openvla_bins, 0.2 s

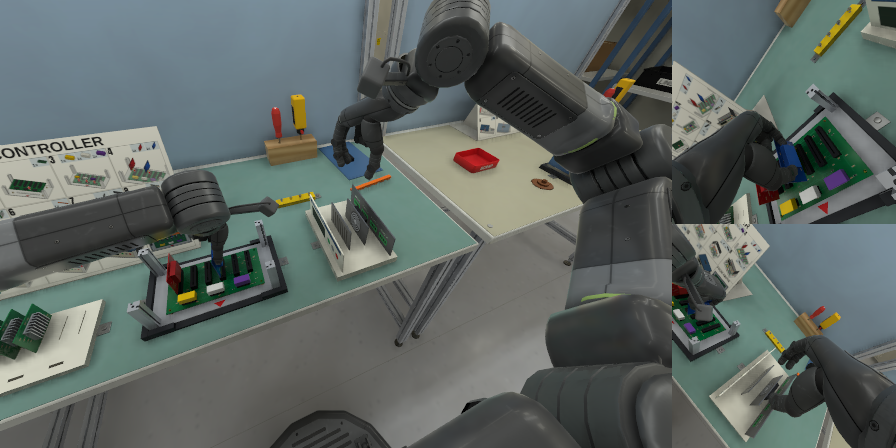R 37 -107 441, -2 71 70, -68 -53 51, 46, tips 15 16 124, 24 77 125, 6 78 125, -10 40 66, -21 40 60. L -256 58 527, -20 78 59, 38 62 -69, 20, tips 14 -22 124, 14 -71 125, 7 -45 63, -10 -43 55, -22 -42 51. Base. Camera 503, 2 -71 -70

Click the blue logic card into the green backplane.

128 128 128 128 128 128 121 128 128 128 128 128 128 128 128 128 128 128 128 128 128 128 128 128 128 126 123 132 14 128 128 128 128 128 128 128 128 128 128 128 128 128 128 128 128 128 128
